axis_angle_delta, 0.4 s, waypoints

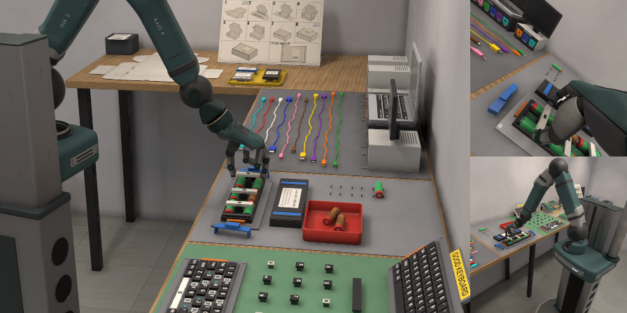R 244 -436 48, 10 2 -99, 22 -98 1, 35, tips 15 12 124, 16 79 125, 6 45 62. Base. Camera -1256 -999 681, 87 35 -35, 37 -93 0

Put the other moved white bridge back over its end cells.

position: 0.1 -0.2 -1.0; rotation: -0.23 -0.53 -0.82 1.2; gripper: 2.0; thumb: 0.1 1.6 -0.2; index: 0.1 -1.7 -0.2; middle: 0.0 0.0 0.0
base: 0.0 0.0 0.0
